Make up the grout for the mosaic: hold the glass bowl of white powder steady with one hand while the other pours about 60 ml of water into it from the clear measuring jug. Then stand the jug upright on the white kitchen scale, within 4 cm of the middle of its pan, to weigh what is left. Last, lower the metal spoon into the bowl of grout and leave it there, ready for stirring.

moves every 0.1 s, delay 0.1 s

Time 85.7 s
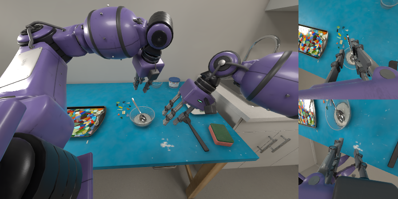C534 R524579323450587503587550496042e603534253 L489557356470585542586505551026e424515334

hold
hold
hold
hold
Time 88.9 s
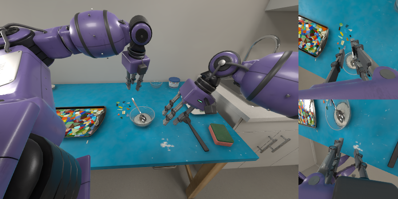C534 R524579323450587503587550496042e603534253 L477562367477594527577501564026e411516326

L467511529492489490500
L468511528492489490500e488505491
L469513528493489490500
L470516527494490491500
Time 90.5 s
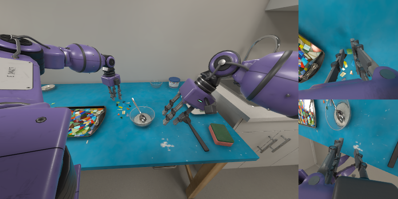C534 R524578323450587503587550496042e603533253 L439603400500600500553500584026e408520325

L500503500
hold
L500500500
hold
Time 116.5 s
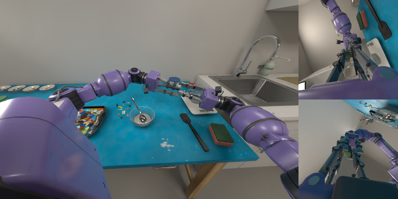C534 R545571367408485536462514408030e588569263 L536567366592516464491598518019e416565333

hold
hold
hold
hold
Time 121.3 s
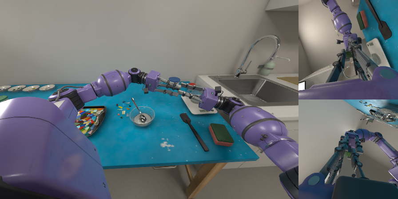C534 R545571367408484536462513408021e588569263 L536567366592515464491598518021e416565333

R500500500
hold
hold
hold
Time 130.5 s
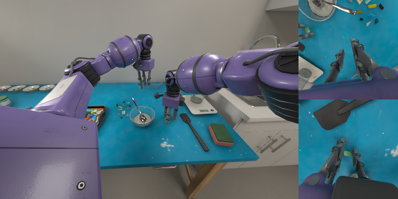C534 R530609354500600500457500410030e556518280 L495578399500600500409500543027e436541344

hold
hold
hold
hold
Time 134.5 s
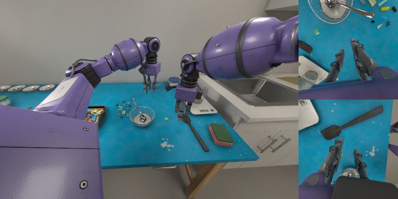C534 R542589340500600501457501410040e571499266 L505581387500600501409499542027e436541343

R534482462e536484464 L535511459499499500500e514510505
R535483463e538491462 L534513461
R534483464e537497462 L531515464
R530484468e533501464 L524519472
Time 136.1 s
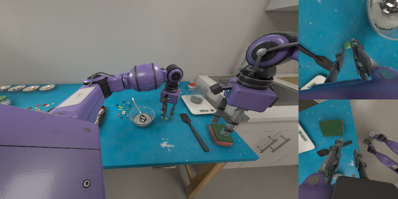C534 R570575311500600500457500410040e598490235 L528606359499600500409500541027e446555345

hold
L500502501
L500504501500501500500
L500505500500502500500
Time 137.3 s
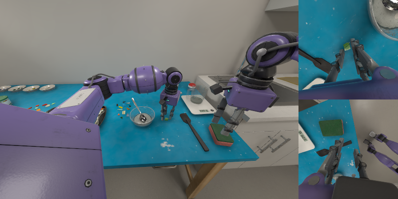C534 R570575311500600500457500410040e599490235 L528609360500600500409500542027e446556345

hold
hold
hold
hold
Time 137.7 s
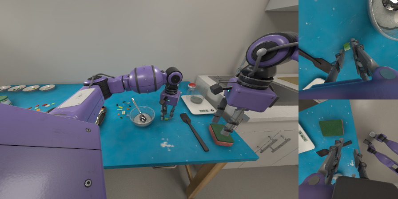C534 R570575311500600500457500410040e599490235 L528609360500600500409500542027e446556345

L500501501500501500489
hold
L500501500
hold
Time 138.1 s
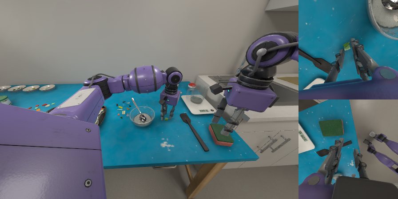C534 R570575311500600500457500410040e599490235 L528609360500600500410500543027e446556345

hold
hold
hold
hold
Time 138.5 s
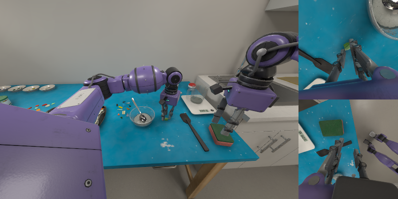C534 R570575311500600500457500410040e598490235 L528609360500600500410500543019e446556345

L500500500500500500496
hold
hold
hold
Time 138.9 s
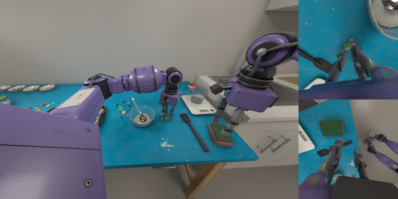C534 R570575311500600500457500410040e598490235 L528609360500600500410500543019e446556345

hold
hold
hold
L500498500
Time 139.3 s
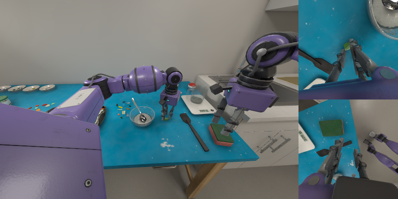C534 R570575311500600500457500410040e598490235 L528609360500600500410500543019e446556345

L500496501
L499491503
L498486507
L496481514
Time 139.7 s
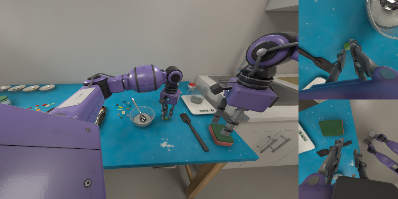C534 R570575311500600500457500410040e598490235 L528607360500600500410500543019e446555345

L494477522
L490475531
L485477537501502500500
L479480540501504500500
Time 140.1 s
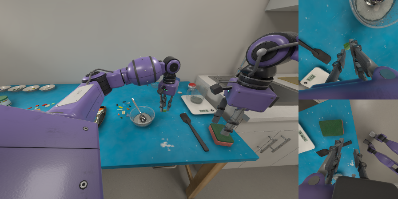C534 R570575311500600500457500410040e598490235 L525598370500600499410500543019e446551346

L474485541501505501500
L470489541501507500500
L467492540501508500500
L465494539501508500500
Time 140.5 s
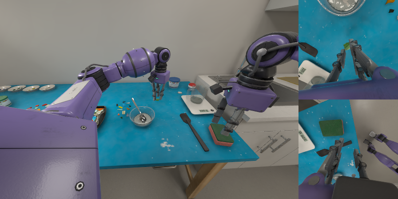C534 R570575311500600500457500410040e599490235 L514591387500600500414500550019e443547346

L464494537501508501500e494490499
L461497532501508501500e489489497
L457500528501508500500
L453503523500508500500
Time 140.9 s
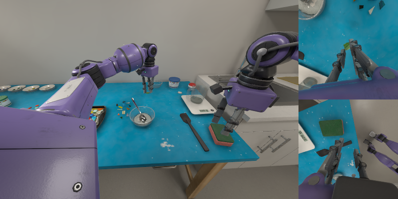C534 R570575311500600500457500410040e598490235 L498588403499600500421500561019e440543345

L451504519500507500500
L451505517501507500500
L451506516501508501500
L453507512500507501500
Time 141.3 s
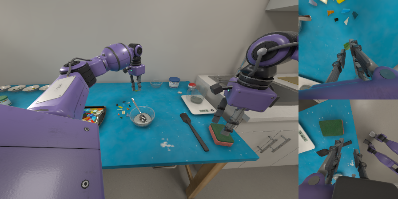C534 R570575311500600500457500410040e599490235 L477590412500600500428500570019e431540342

L456508506500505500500
L461509497500504500500
L465510489500503500500
L471513482
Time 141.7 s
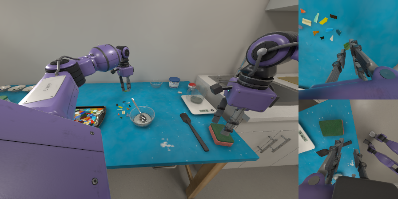C534 R570575311500600500457500410040e598490235 L458593414500600500434500576019e423538338

L476514478
L481515480
L486515485
L492514491
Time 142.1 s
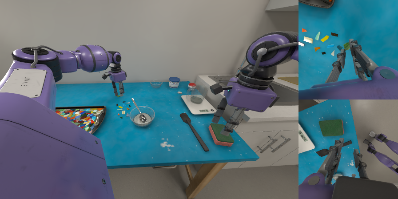C534 R570575311500600500457500410040e599490235 L447600406500600501435499576019e412527330

L495512496
L498509498
L500506499
hold
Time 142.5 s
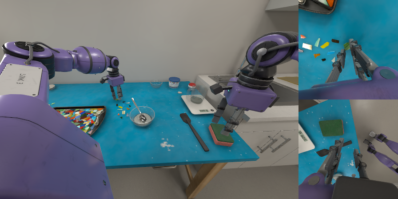C534 R570575311500600500457500410040e598490235 L444605404500600500435500576019e411524328

L500501500
hold
hold
hold
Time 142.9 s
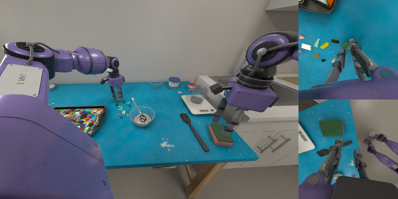C534 R570575311500600500457500410040e598490235 L444606404500600500435500576019e411525328

hold
hold
L500502501
L499504501
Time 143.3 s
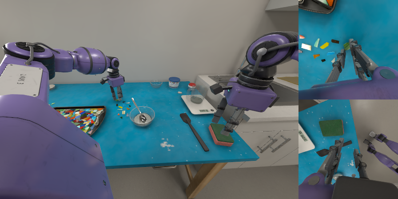C534 R570575311500600500457500410040e598490235 L444606404500600500435500576019e411525328

L499505501
L499506501
L499505501
L499503500
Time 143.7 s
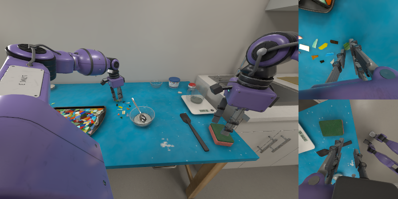C534 R570575311500600500457500410040e599490235 L444608404500600500435500576019e411526329

L500501500
hold
hold
L500500500500500500510
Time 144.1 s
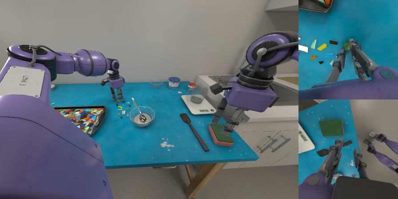C534 R570575311500600500457500410040e599490235 L444608404500600500435500576019e411527329

L500500500500500500507
hold
hold
hold
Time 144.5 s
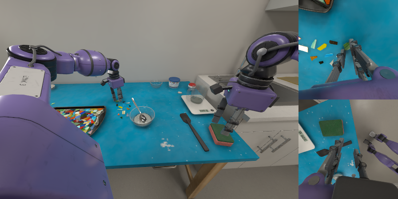C534 R570575311500600500457500410040e599490235 L444608404500600500435500576019e411527329

hold
hold
hold
hold
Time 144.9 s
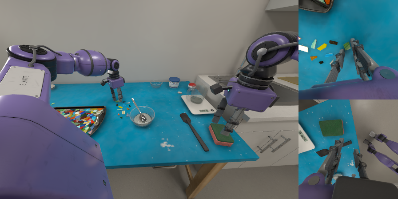C534 R570575311500600500457500410040e598490235 L444608404500600500435500576026e411527329

hold
hold
L500498500
L500495500
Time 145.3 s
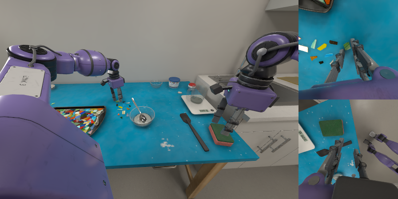C534 R570575311500600500457500410040e598490235 L444608404500600500435500576026e411527329

L500489500
L500482499500500500519
L499472499
L499463498
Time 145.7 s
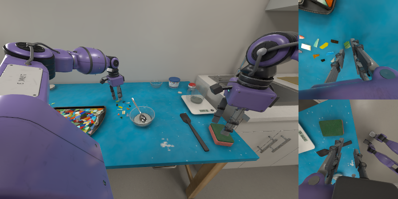C534 R570575311500600500457500410040e599490235 L444604404500600500435500576026e411524328

L498454498
L497451497
L498453497
L498461497
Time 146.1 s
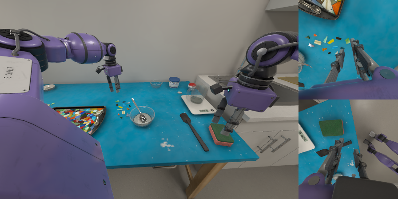C534 R570575311500600500457500410040e598490235 L443585403500600500435500576026e410516325

L499472499
L499482499
L499493499
hold
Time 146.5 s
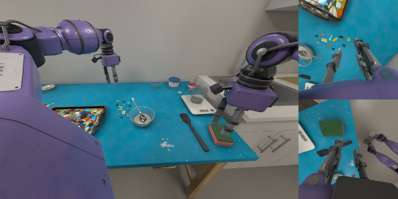C534 R570575311500600500457500410040e598490235 L442572402500600500435500576045e410514324

L500500500
hold
hold
hold
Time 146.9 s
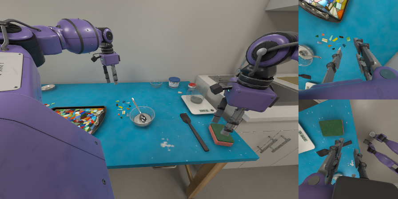C534 R570575311500600500457500410040e598490235 L442571402500600500435500576045e410513324

hold
hold
hold
hold
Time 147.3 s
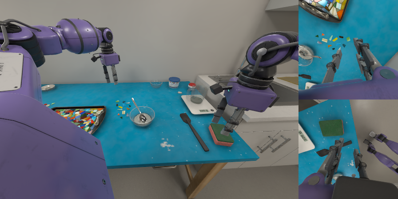C534 R570575311500600500457500410040e598490235 L442571402500600500435500576045e410514324

hold
hold
hold
hold
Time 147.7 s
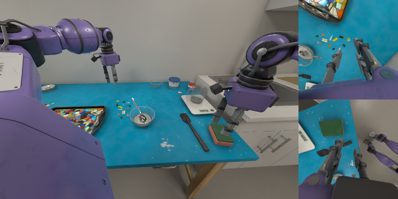C534 R570575311500600500457500410040e598490235 L442571402500600500435500576045e410514324

hold
hold
hold
hold
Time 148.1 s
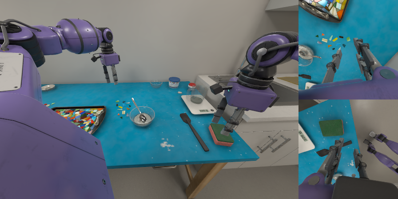C534 R570575311500600500457500410040e598490235 L442571402500600500435500576045e410514324

hold
hold
hold
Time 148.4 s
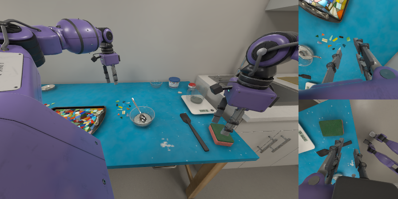C534 R570575311500600500457500410040e598490235 L442571402500600500435500576045e410514324

hold
hold
hold
hold
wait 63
done
